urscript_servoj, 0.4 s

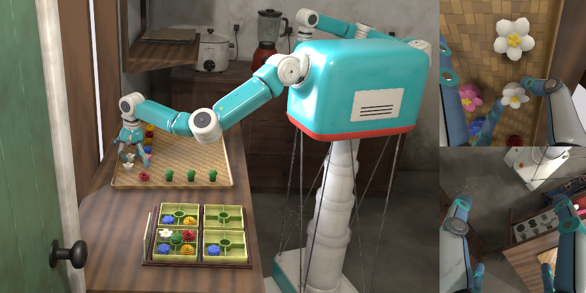R joints 91 19 -58 98 93 -105 7, 353 21 280, 0 0 -100, 0 100 0, 126, tips 0 -73 123, 72 0 123, 0 72 123, -72 0 123. L joints -9 54 36 71 -129 91 80, 236 754 25, 11 4 -99, -49 87 -1, 31, tips 0 22 123, 95 0 110, 0 -22 123, -95 0 109. Torso joints 472. Base. Camera -1272 978 792, 84 -32 -43, -33 -94 5
servoj([1.5810, 0.3367, -1.0044, 1.7139, 1.6150, -1.8338, 0.1174]) # right
rq_move(0) # right
set_thumb([0.000, -0.073, 0.123]) # right
set_index([0.072, 0.000, 0.123]) # right
set_middle([0.000, 0.072, 0.123]) # right
set_ring([-0.072, 0.000, 0.123]) # right
servoj([-0.1613, 0.9463, 0.6224, 1.2355, -2.2503, 1.5810, 1.4043]) # left
rq_move(192) # left
set_thumb([0.000, 0.022, 0.123]) # left
set_index([0.095, 0.000, 0.110]) # left
set_middle([0.000, -0.022, 0.123]) # left
set_ring([-0.095, 0.000, 0.109]) # left
set_torso([0.472])
set_base([0.000, 0.000, 0.0000])

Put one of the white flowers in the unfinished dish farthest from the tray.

servoj([1.5817, 0.3368, -1.0038, 1.7151, 1.6157, -1.8343, 0.1188]) # right
servoj([-0.2274, 0.9658, 0.7168, 1.3563, -2.2165, 1.6885, 1.4368]) # left
rq_move(224) # left
set_thumb([0.000, 0.017, 0.123]) # left
set_index([0.092, 0.000, 0.111]) # left
set_middle([0.000, -0.017, 0.122]) # left
set_ring([-0.090, 0.000, 0.114]) # left
